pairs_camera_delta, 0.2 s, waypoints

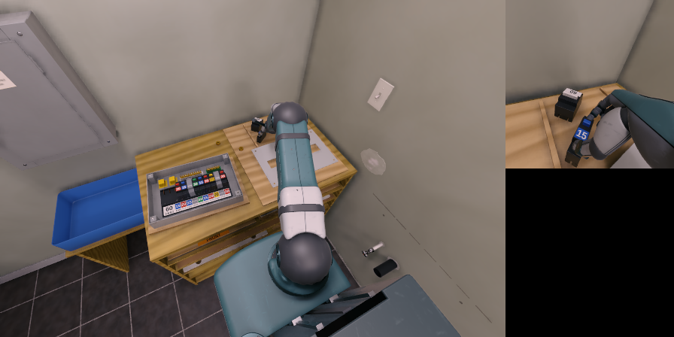R 56 -209 1144, -39 35 85, 49 -71 52, 26, tips 16 18 124, 15 74 125, 6 44 72. Base. Head -24 54. Camera 870, 0 -59 -81

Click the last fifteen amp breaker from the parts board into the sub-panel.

position x=+0 y=-8 z=-11 rotation rx=+0.0 ry=+0.2 rz=+0.0 grip=-15 thumb thumb_x=+1 thumb_y=+10 thumb_z=-1 index index_x=+1 index_y=-10 index_z=-1 middle middle_x=+0 middle_y=+0 middle_z=-3 | base forward=+0 left=+0 turn_left=+0.0 | head pan=+0.1 tilt=+0.0
